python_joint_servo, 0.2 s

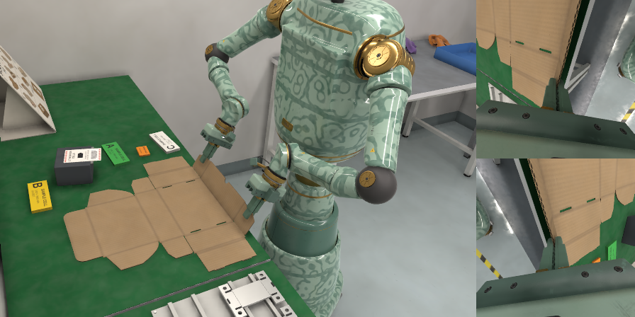R joints 40 44 -91 119 31 -89 26, 353 -166 50, 52 0 -86, 86 0 52, 2. L joints 38 41 -89 118 32 -92 25, 352 151 49, 52 -1 -86, -86 2 -52, 2. Torso joints 429. Base. Camera 895 988 880, -43 -73 -54, -88 46 7
right.servo_j([0.705, 0.767, -1.592, 2.080, 0.548, -1.558, 0.453])
right.gripper.move(0.002)
left.servo_j([0.669, 0.722, -1.555, 2.065, 0.554, -1.597, 0.428])
left.gripper.move(0.002)
torso.move(0.429)
base.move(0.000, 0.000, 0.000)

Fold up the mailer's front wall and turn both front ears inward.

right.servo_j([0.813, 0.770, -1.553, 2.045, 0.950, -1.553, 0.302])
right.gripper.move(0.000)
left.servo_j([0.775, 0.716, -1.508, 2.033, 0.963, -1.636, 0.312])
left.gripper.move(0.000)
